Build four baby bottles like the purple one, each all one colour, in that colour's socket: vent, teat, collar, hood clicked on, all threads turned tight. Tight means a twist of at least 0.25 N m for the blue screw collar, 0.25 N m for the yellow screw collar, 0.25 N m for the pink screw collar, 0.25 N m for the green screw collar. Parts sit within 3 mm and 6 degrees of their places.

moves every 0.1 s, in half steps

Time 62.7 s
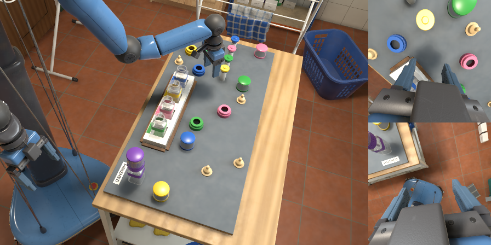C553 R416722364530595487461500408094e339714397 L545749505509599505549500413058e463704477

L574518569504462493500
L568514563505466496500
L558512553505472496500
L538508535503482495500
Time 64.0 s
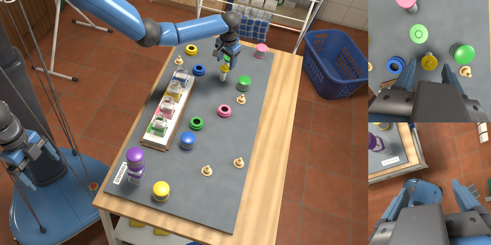C553 R416722364530595487461500408094e339714397 L560752519511599510570500429058e479691485

hold
hold
L500516500
L498532499
L498532499
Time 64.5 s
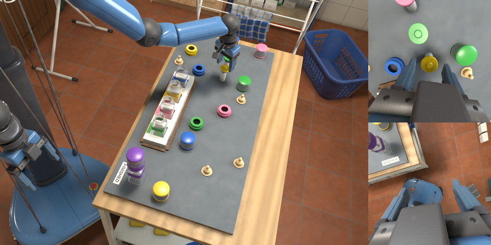C553 R416722364530595487461500408094e339714397 L560756519511599510570500429058e479691485

L498522499
L500510500
hold
hold
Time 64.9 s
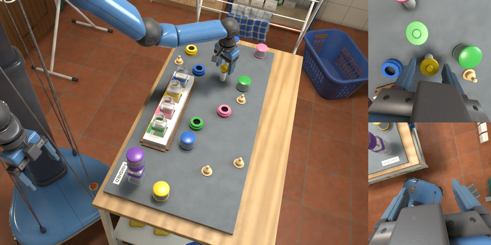C553 R416722364530595487461500408094e339714397 L560759519511599510570500429058e479691486

L500500500500500500475
L500500500
hold
hold
hold
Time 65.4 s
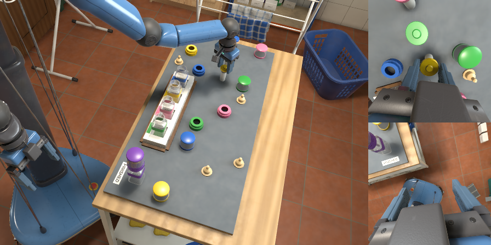C553 R416722364530595487461500408094e339714397 L560759519511599511570500429039e479691486

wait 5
L499498502
hold
hold
hold
L500470500
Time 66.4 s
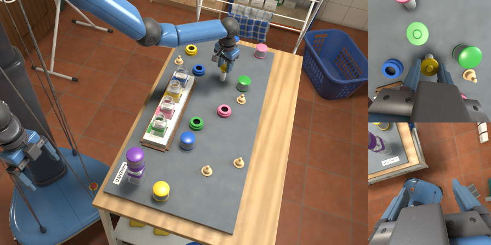C553 R416722364530595487461500408094e339714397 L560758519511599510570500429038e479691486

L500440500
L497420498499502502500
L492412493
L476416482499508502500
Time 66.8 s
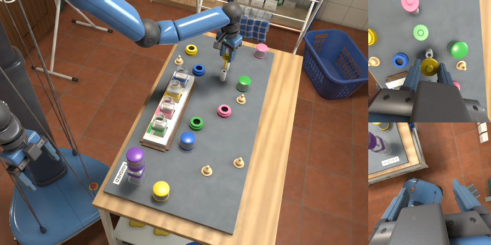C553 R416722364530595487461500408094e339714397 L559740518511599510569500427038e478692485

L454430467502514501500
L435456457502518501500
L424476448499520502500
L419486443499522502500
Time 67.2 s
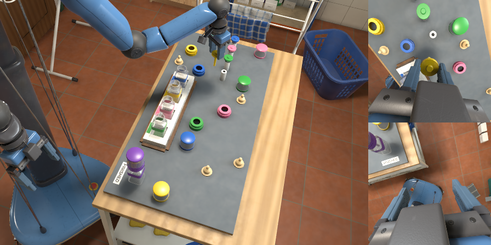C553 R416722364530595487461500408094e339714397 L544731508512599509558500418038e468700480

L419488443500522500500
L420490446502522497500
L420490446501522494500
L420490446503522490500
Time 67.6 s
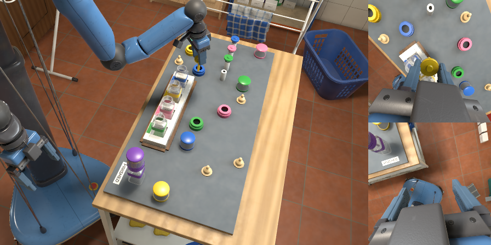C553 R416722364530595487461500408094e339714397 L527728496518598508543499410038e451709473

L419492448503520490500
L419492448503520490500
L424494448504520493500
L438504456500518500500
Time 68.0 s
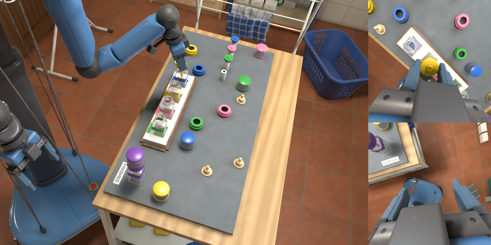C553 R416722364530595487461500408094e339714397 L510727485526596508529500404038e431714467

L454512467498514503500
L477512485500508504500
hold
L500502500
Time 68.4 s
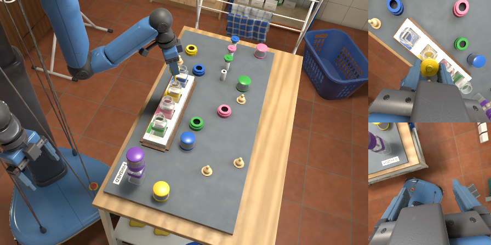C553 R416722364530595487461500408094e339714397 L505729482524597506524500403038e425714465

hold
hold
hold
L502516501497500505500
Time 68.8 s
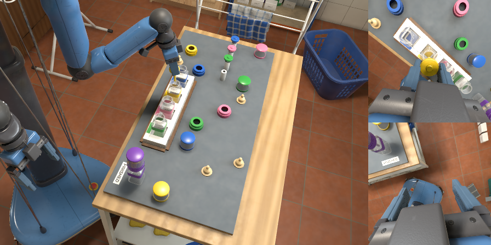C553 R416722364530595487461500408094e339714397 L505729481523597506524500403038e425714465

L506536501497500510500
L508552502498500512500
L506558501499500511500
L503550499499500506500
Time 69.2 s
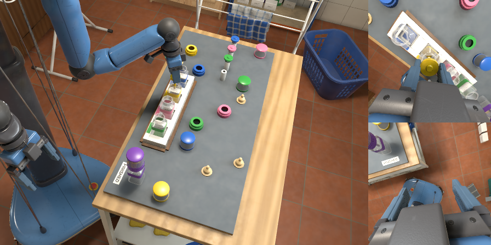C553 R416722364530595487461500408094e339714397 L507741482515599504524500403038e426714465

L500538500
L497528501
L497520501
L500510500
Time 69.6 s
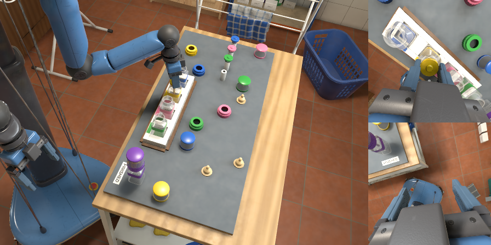C553 R416722364530595487461500408094e339714397 L506747482515599504524500403038e424714465

hold
hold
hold
L500500500500500500516
hold
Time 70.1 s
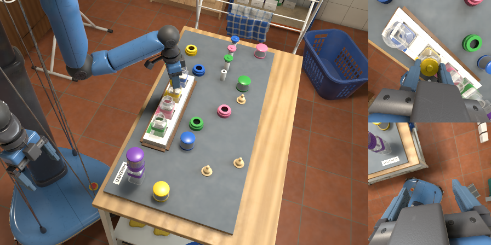C553 R416722364530595487461500408094e339714397 L506747482515599504524500403038e424714465

hold
hold
hold
L500498500
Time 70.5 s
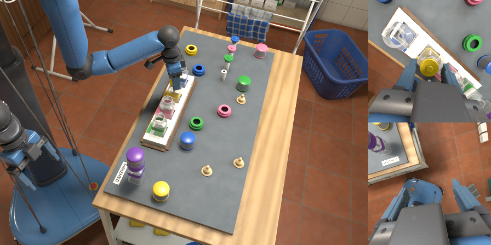C553 R416722364530595487461500408094e339714397 L507747482515599504524500403054e424714465

L500490500
L500476500
L500462500
L500452500500498500500
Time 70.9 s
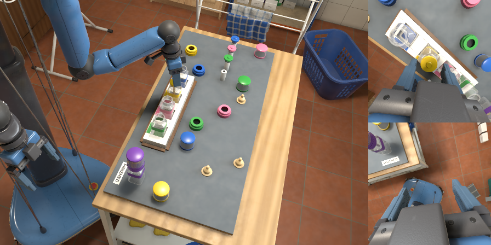C553 R416722364530595487461500408094e339714397 L507742482515599504524500403054e425714465

L500460500
L500482500
L500496500
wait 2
B499502500
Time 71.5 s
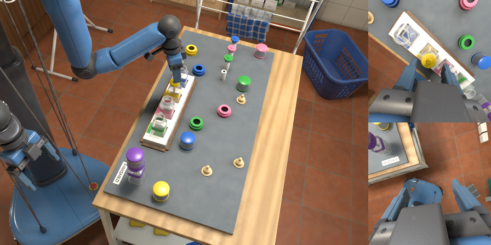C553 R416722364530595487461500408094e339714397 L507737482515599504525500403054e428714466

B496506500
B491513500
B486520500
B481526500
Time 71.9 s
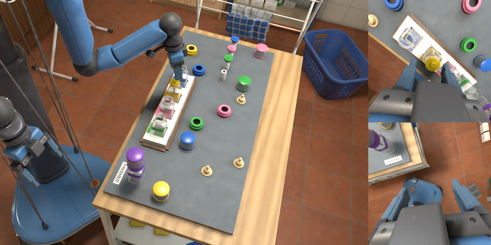C553 R417723369530595488461501408094e341714403 L508736487515599504525501403054e429714472

B478530500
B477533500
B476534500
B476534499
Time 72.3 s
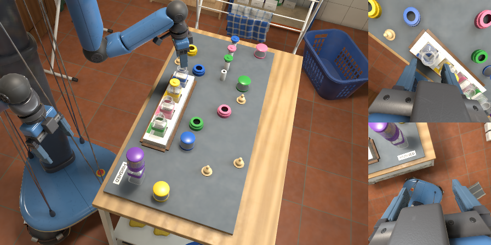C553 R423722388530595487461500408094e346714420 L513737505515599504525500403054e434714489

B477533499
B478530500
B481526500
B484522500
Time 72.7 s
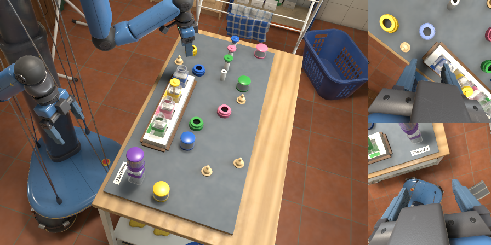C553 R427722404530595487461500408094e350714436 L518737521514599504525500403054e439714505

B488517500
B493510500
hold
hold
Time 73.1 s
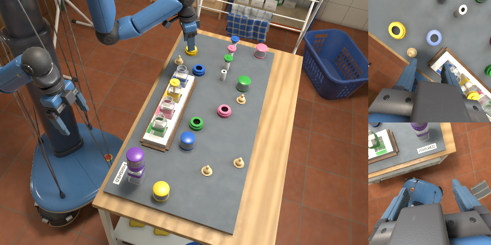C553 R429722410530595487461500408094e352714442 L520737527514599503525500403054e441714511

hold
hold
hold
hold
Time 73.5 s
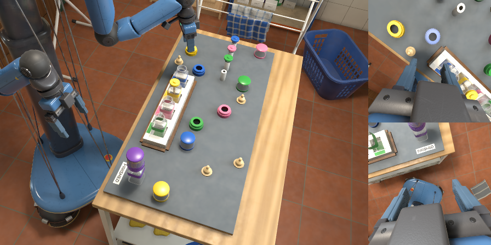C553 R429722409530595488461500408094e352714441 L519737526515599504525500403054e441714510

hold
hold
hold
L502500501500500500504
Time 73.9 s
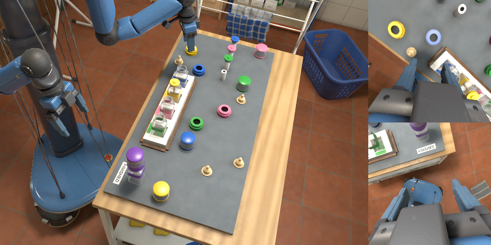C553 R429722409530595487461500408094e352714442 L520737527515599504525500403054e441714511

L522506517500494500500
L547512535500488500500
L567518551500484500500
L577520559500480500500
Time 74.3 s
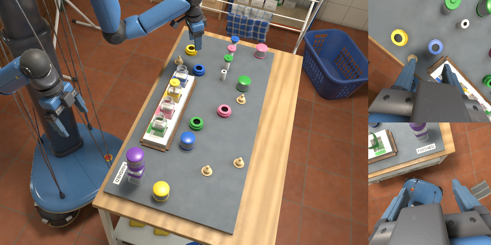C553 R429722409530595487461500408094e352714442 L529739533514599505533500406058e449713513

L581520559500478500500
L581520559501478498500
L579520560501480498500
L579520560501480498500
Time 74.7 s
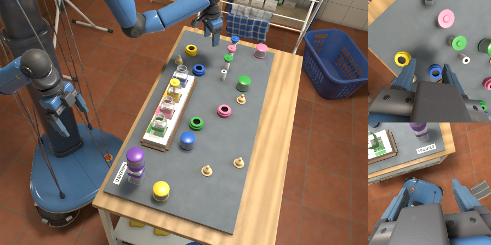C553 R429722409530595487461500408094e352714442 L547744547513599507548500412058e466708519

L579520560501478498500
L580520561500478500500
L581520559500480500500
L580520558501480498500
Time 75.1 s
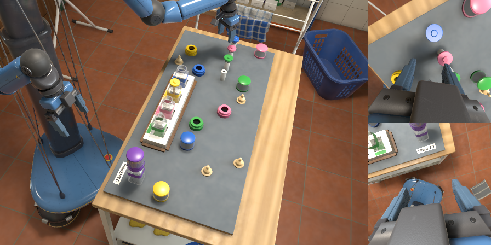C553 R429722409530595487461500408094e352714442 L564749561511599509561500421058e483698527

L567516551501482498500
L554512539501486498500
L529506521501492498500
hold
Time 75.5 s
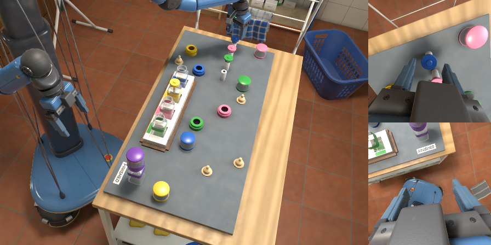C553 R429722409530595487461500408094e352714442 L576752569510599510570500428058e496686534

L500498500
hold
L500502500
L500518500
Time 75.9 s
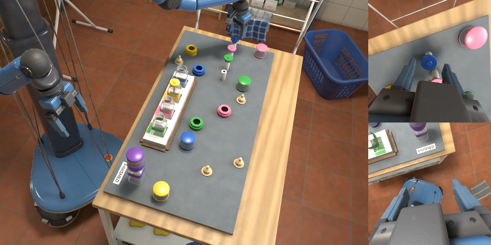C553 R429722409530595487461500408094e352714442 L576752569511599510570500428058e496686534

L498534499
L498532499501500498500
L498522499
L498512499
